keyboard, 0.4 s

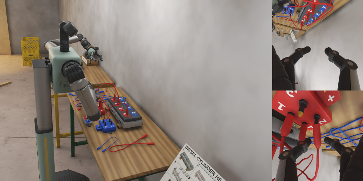R -300 909 1906, 19 81 56, -98 11 18, 30, tips 0 -24 145, 23 103 129, 0 24 147, -23 102 129. L -297 593 2120, 69 54 -49, 58 0 82, 34, tips 0 27 145, 23 -103 129, 0 -25 147, -23 -103 129. Base. Camera 1026, 3 38 92, 100 -9 0

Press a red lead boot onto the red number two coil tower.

R> x10 thumb 0 6 0 middle 0 -6 1 L> x1
